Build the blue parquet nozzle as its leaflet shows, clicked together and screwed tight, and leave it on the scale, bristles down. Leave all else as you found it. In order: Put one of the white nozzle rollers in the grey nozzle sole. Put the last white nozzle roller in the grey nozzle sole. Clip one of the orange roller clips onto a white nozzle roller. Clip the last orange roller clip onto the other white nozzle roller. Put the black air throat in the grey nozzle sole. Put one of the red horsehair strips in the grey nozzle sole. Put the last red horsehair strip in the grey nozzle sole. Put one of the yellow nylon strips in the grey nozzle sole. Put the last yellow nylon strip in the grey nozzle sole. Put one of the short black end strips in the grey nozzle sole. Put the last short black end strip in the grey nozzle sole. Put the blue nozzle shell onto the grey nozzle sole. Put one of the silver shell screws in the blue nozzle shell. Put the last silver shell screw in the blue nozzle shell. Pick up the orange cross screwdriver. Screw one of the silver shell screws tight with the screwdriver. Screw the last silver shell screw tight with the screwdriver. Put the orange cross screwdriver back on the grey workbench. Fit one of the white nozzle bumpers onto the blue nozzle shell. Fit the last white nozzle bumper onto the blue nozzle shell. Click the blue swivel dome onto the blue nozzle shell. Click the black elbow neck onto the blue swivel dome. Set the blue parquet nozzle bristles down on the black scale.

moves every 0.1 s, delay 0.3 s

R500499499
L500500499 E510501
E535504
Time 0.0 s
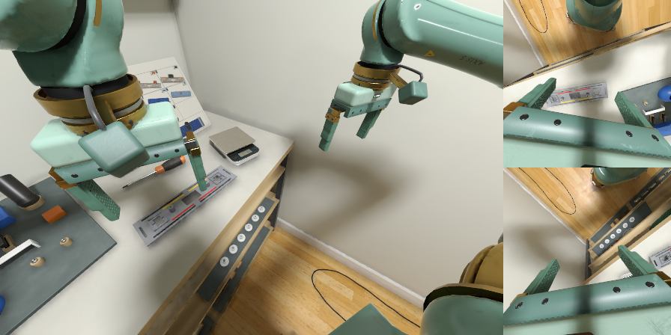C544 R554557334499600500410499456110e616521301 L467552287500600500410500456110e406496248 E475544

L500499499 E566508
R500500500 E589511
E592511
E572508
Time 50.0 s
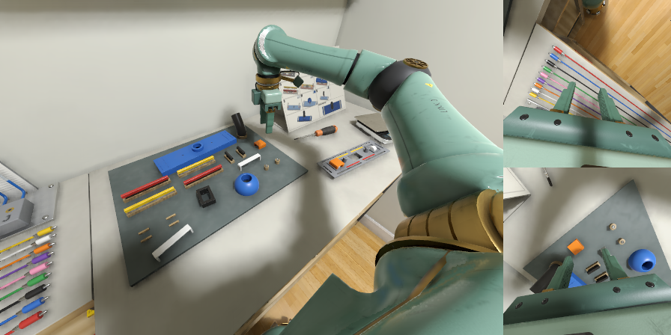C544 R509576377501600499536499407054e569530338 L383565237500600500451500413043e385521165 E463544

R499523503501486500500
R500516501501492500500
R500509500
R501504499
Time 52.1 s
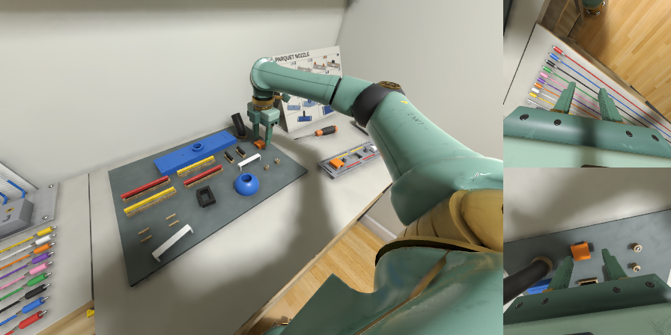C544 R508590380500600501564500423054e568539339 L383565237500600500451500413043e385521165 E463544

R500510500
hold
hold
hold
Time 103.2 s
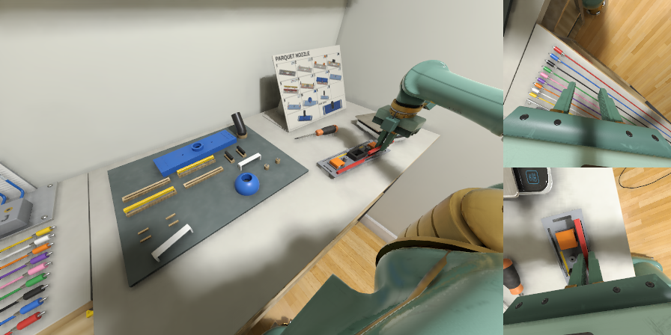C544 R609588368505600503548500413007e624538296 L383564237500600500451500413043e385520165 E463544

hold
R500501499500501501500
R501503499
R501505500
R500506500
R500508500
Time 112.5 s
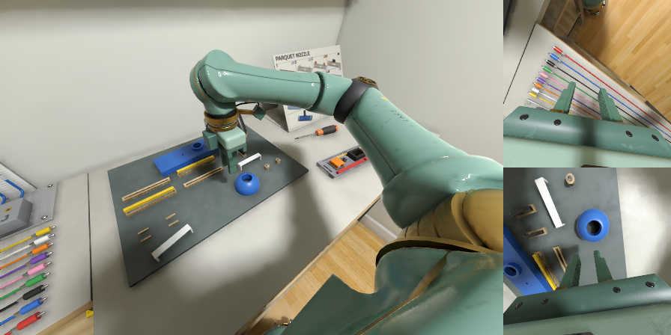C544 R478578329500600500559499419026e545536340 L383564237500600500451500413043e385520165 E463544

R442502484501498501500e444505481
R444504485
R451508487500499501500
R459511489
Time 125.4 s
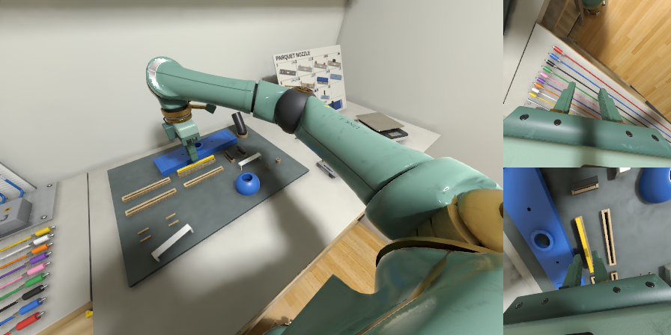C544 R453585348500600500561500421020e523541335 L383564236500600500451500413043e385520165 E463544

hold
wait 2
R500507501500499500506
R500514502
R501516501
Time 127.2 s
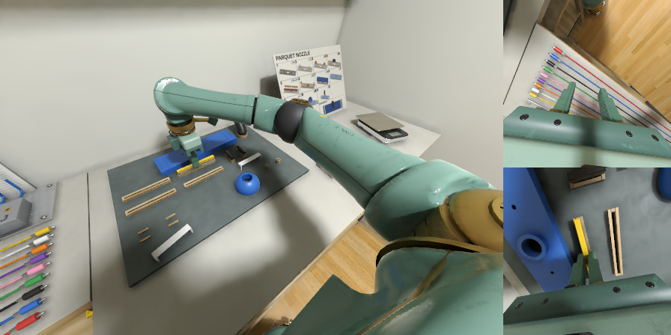C544 R453593349500600500562500421007e524546335 L383564236500600500451500413043e385520165 E463544

R502480500
R514470502
R528467505500501500500
R544472509500502500500
R555480511
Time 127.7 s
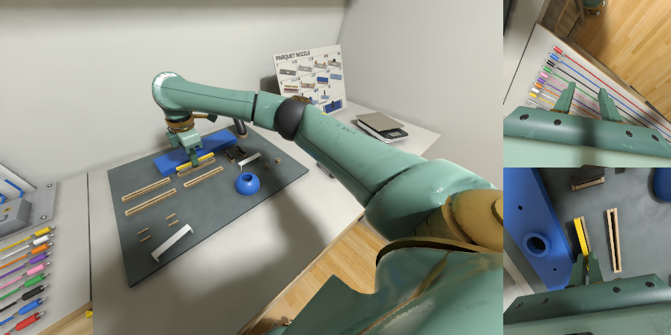C544 R454588349500600500562500421007e526542336 L383564236500600500451500413043e385520165 E463544

R561488512499501499500
R563492512499502499500
R563495511499502499500
R564497512499502499500
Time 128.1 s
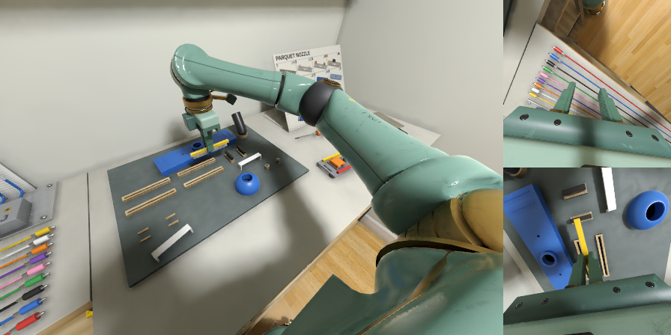C544 R473577354499600501560502420007e546537340 L383564236500600500451500413043e385520165 E463544

R564499512499502499500
R563500512499502499500
R563500512499502499500
R563500512500502500500
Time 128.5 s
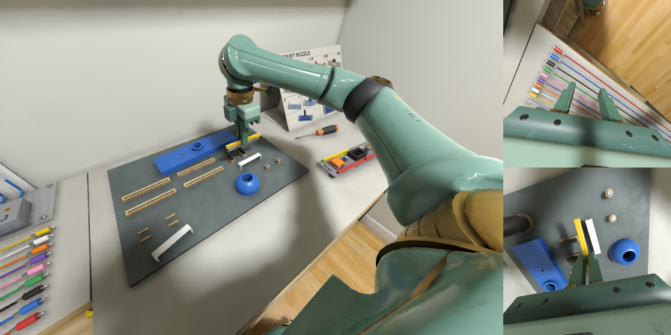C544 R499575359499600501558501419007e570537339 L383564236500600500451500413043e385520165 E463544

R564500512500502500500
R564500512500502499500
R563500512499503499500
R562499513
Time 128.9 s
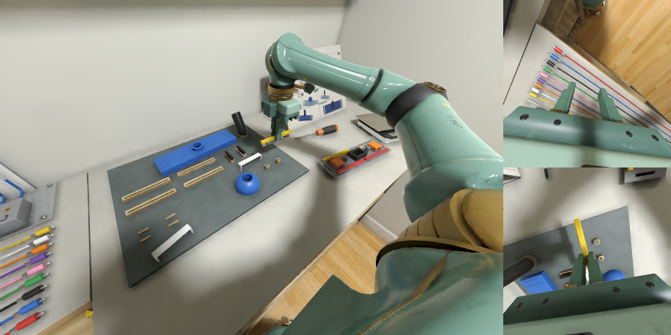C544 R525576365499600501556501417007e590538331 L383564236500600500451500413043e385520165 E463544

R562499512500502499500
R562500512500502499500
R562500512500502500500
R562502512500502500500
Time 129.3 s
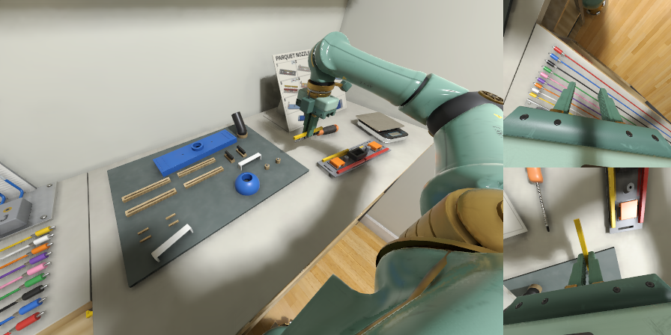C544 R551576371499600500553500415007e604538321 L383564236500600500451500413043e385520165 E463544

R562504512501502499500
R560507512501502499500
R553511511
R545514509
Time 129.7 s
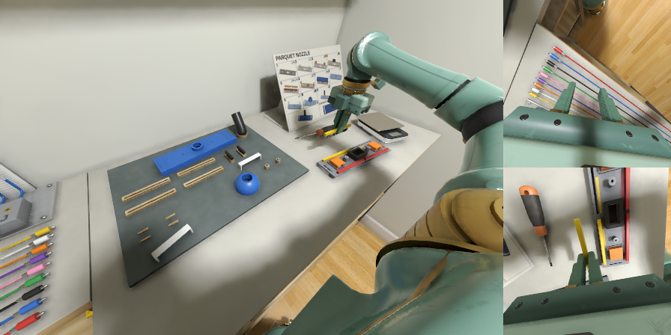C544 R577576377499600500551500414007e612537314 L383564236500600500451500413043e385520165 E463544

R532518506500501499500
R519520503
R508516502
R502510501
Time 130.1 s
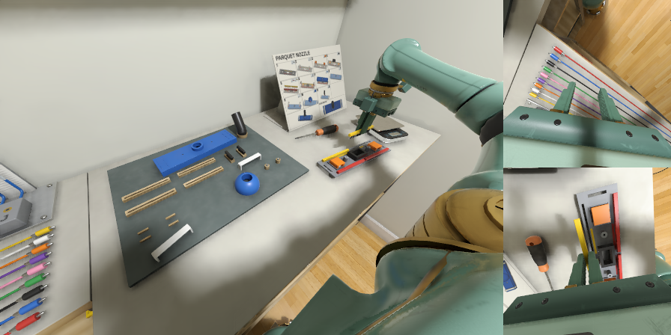C544 R598582382499600500549500413007e614537311 L383564236500600500451500413043e385520165 E463544

R500504500
hold
R500500499
hold
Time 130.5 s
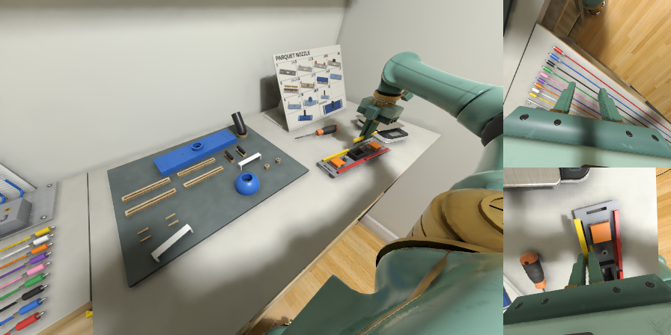C544 R602588383500600500549500413007e614537311 L383564236500600500451500413043e385520165 E463544

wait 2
R500500499
R499502498
R499502498
R500502498500500501500
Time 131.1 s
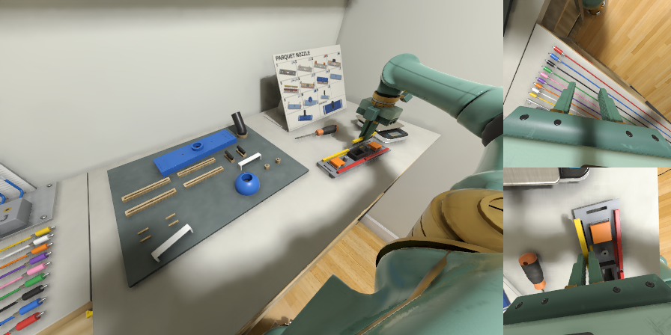C544 R602588382500600500549500413007e614537311 L383564236500600500451500413043e385520165 E463544

R500503498
R500505499
R500507500
R500509500
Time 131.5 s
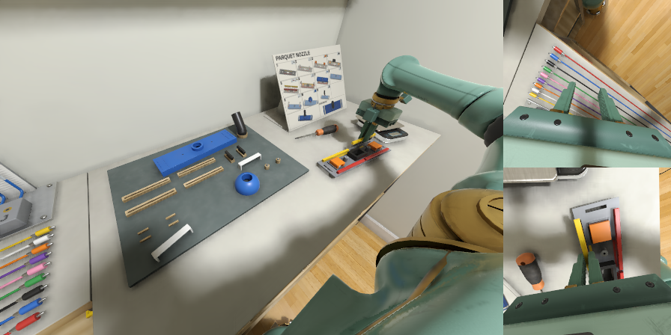C544 R601589382499600500548500413007e615537310 L383564236500600500451500413043e385520165 E463544

R500510499
R500510499
R500508500
R500507500
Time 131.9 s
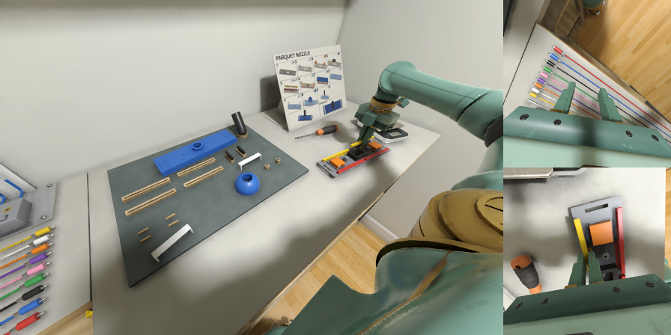C544 R601593382499600500549500413007e615537310 L383564236500600500451500413043e385520165 E463544

R500506500
R500508499
hold
hold
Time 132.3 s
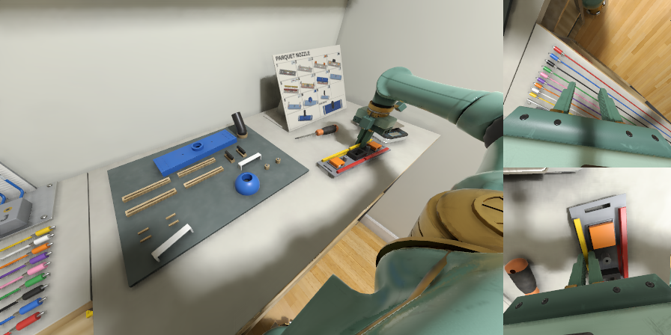C544 R601595382500600501548501413007e615537311 L383564237500600500451500413043e385520165 E463544

R500502499
R500498499
R500496500
R500495500
R500496499
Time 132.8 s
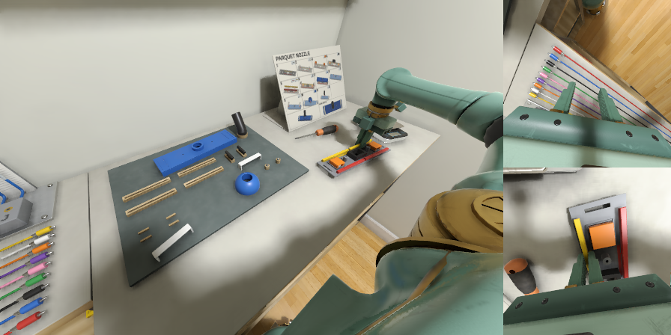C544 R601596382500600500548500413007e615537310 L383564237500600500451500413043e385520165 E463544

hold
hold
hold
hold
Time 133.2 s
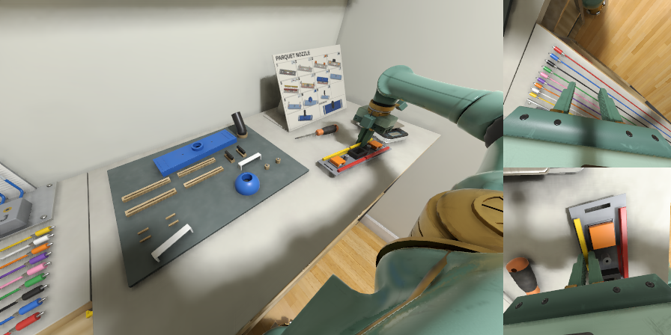C544 R601594382499600500549500413007e615537310 L383564236500600500451500413043e385520165 E463544

R500501500
R500503500
hold
R500501499
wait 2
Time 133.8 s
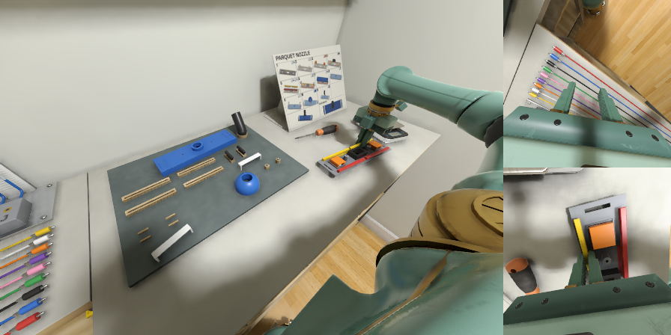C544 R601595382499600500548500413007e615537310 L383564236500600500451500413043e385520165 E463544

hold
R500500499500500500513
hold
hold
R501499500
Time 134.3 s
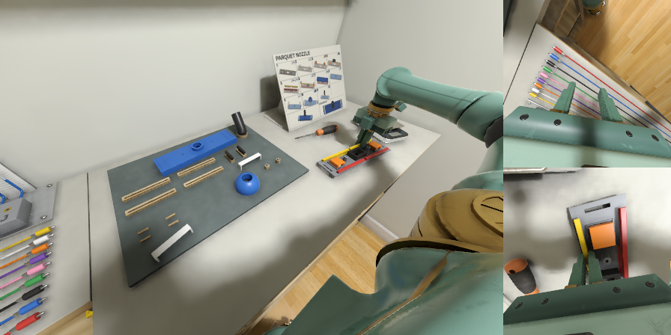C544 R601595382500600500549501413007e615537310 L383564236500600500451500413043e385520165 E463544

hold
hold
hold
R500488500
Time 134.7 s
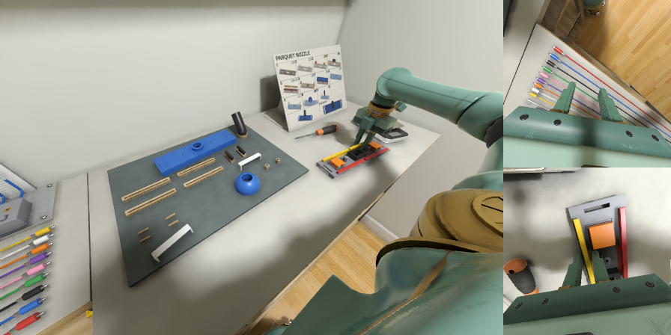C544 R601595382500600500549501413020e615537310 L383564236500600500451500413043e385520165 E463544

R497475499
R484466497500505500500
R469465495500510500500
R454474493500514500500
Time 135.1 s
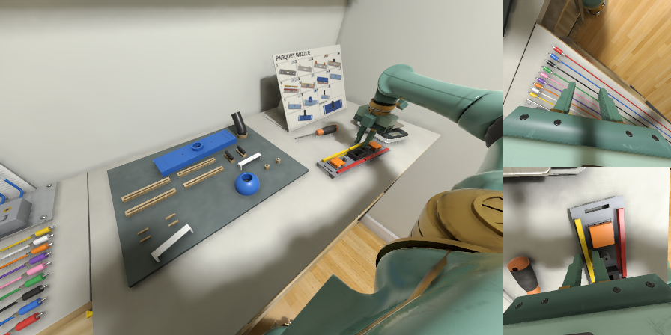C544 R601591381499600500549501413020e615537310 L383564236500600500451500413043e385520165 E463544

R444484491500516500500
R440492490500518500500
R438496490500520500500
R438498490500522501500
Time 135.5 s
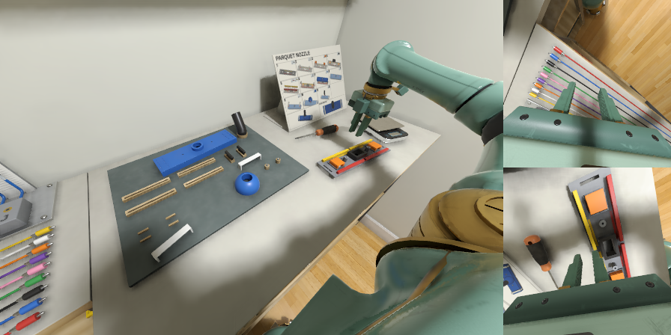C544 R584579378500600501532501405020e613537312 L383564237500600500451500413043e385520165 E463544

R438499490499522501500e478503523
R438500490500522501500e475501523
R439500490500523501500
R439500490500524500500
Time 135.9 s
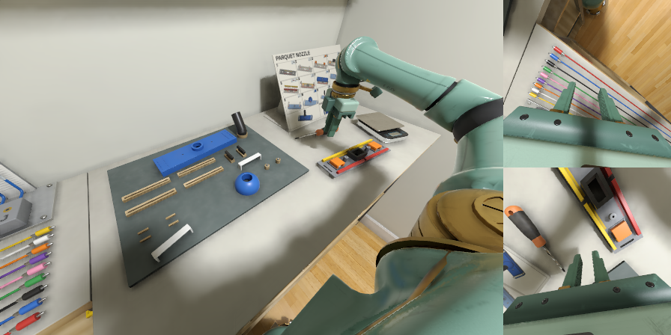C544 R558578374500600501502501400020e605539321 L383564237500600500451500413043e385520165 E463544

R439500490500523500500
R439499490500523501500
R440499490500523501500
R440499490501522501500
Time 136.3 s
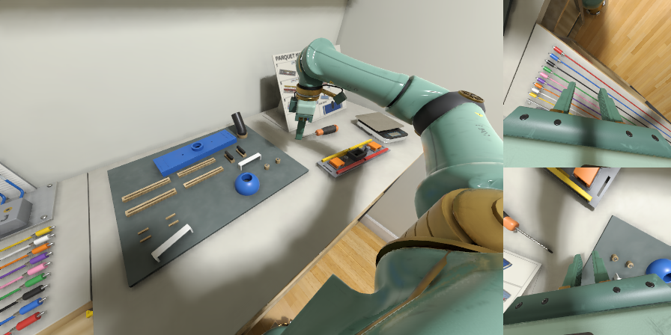C544 R535578370500600501472501404020e595539328 L383564237500600500451500413043e385520165 E463544

R440500490501520501500
R440501490500519501500
R442503491500518501500
R449506492501514501500
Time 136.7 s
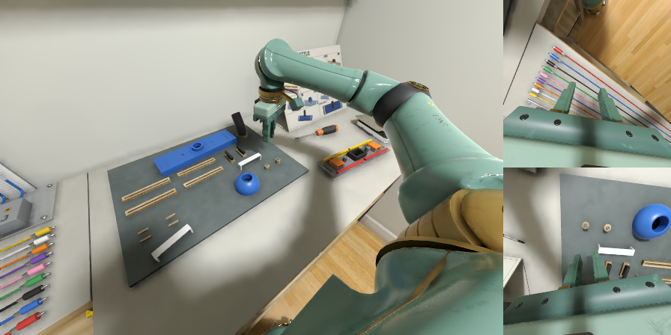C544 R506578365500600501440501420020e572537338 L383564237500600500451500413043e385520165 E463544

R457509493501511501500
R471514495500508501500
R484516498500505501500
R494514500
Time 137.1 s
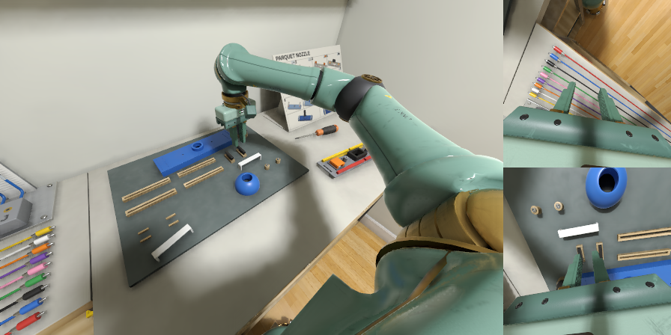C544 R484581361500600500424501435020e553536341 L383564237500600500451500413043e385520165 E463544

R499509500
hold
hold
hold
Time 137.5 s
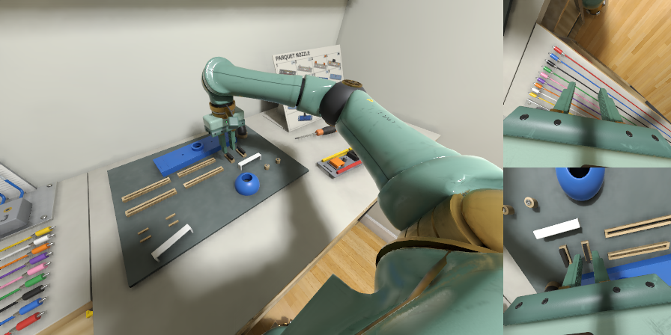C544 R479586360500600500421500438020e549538340 L383564237500600500451500413043e385520165 E463544

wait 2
R499506502500501500506
R498512504
R499515503
R500513501
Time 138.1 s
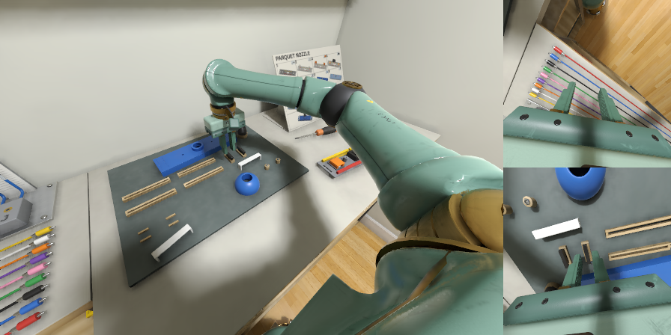C544 R480587360500600500421500438020e549539341 L383564237500600500451500413043e385520165 E463544

R501508500
hold
hold
hold
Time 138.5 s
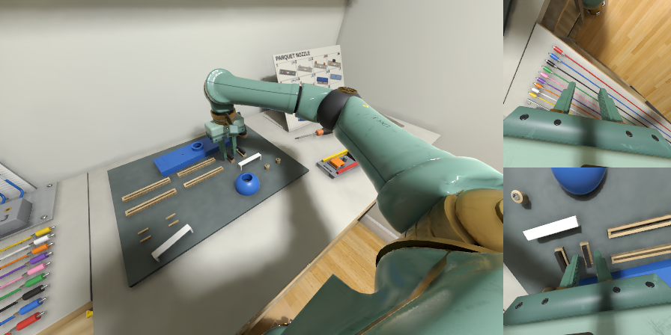C544 R479593362500600500421500439026e549543340 L383564237500600500451500413043e385520165 E463544

R500500499500500500474
hold
hold
hold
hold
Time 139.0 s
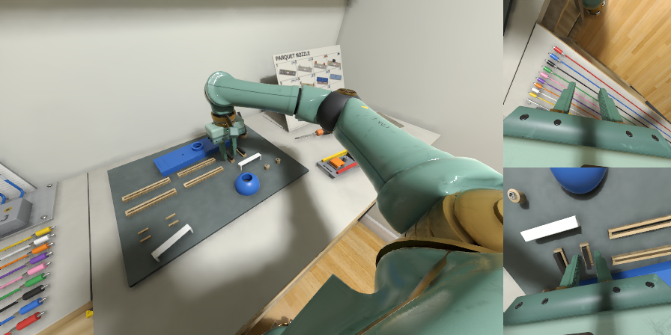C544 R479593362500600500421500439007e549543340 L383564237500600500451500413043e385520165 E463544

hold
R500490500
R503481500
R515476497
R530477494500501500500
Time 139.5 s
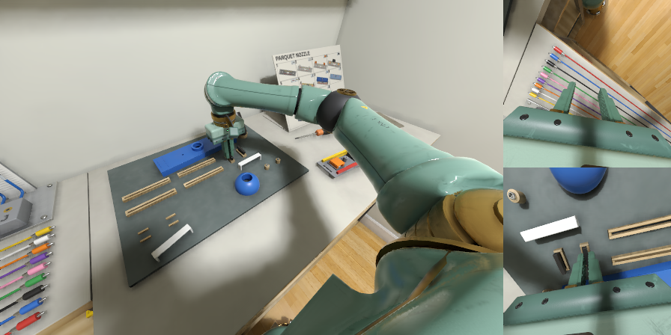C544 R479593361500600500421500439007e549542340 L383564237500600500451500413043e385520165 E463544

R545482493500502500500
R555488491500503499500
R559494490499504499500
R560497490499504499500
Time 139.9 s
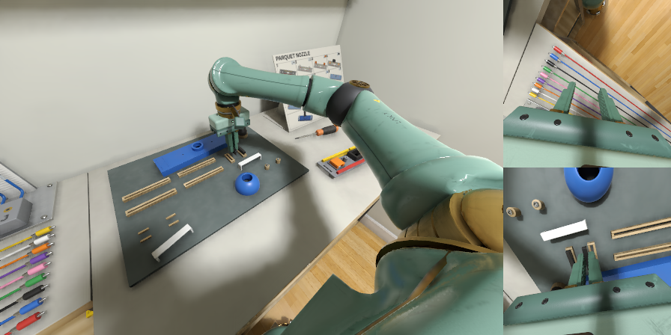C544 R487584360499600501420500439007e560537340 L383564237500600500451500413043e385520165 E463544

R561499490499503499500
R561500489499503499500
R561500489499504500500
R561500490499504500500
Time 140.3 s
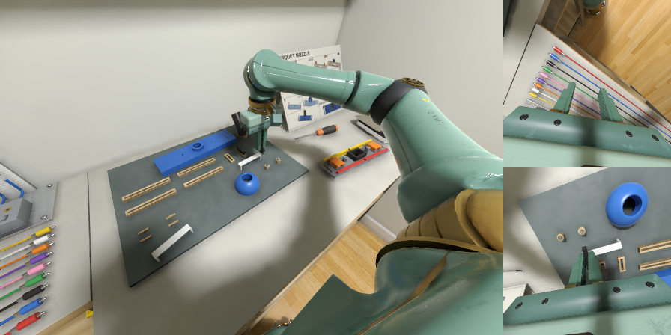C544 R512582357500600501417500444007e584536334 L383564237500600500451500413043e385520165 E463544

R560500490499504499500
R558502490499503499500
R552504491499503499500
R544507492
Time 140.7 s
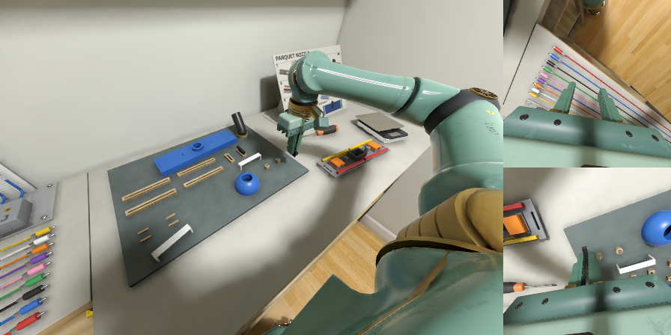C544 R534582354499600501415500447007e600537324 L383564237500600500451500413043e385520165 E463544

R532510494
R521513496500501500500
R511511498
R504507500
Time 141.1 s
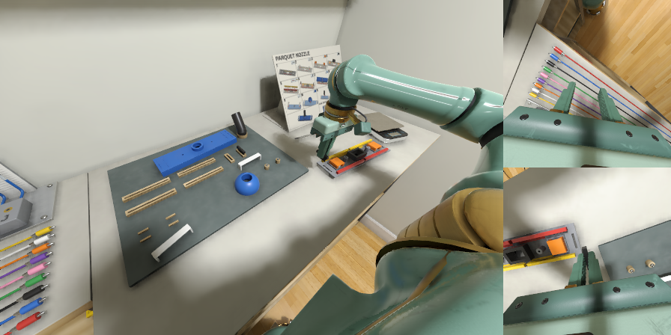C544 R557584351500600500413500451007e617538307 L383564237500600500451500413043e385520165 E463544

R501504500
hold
hold
hold
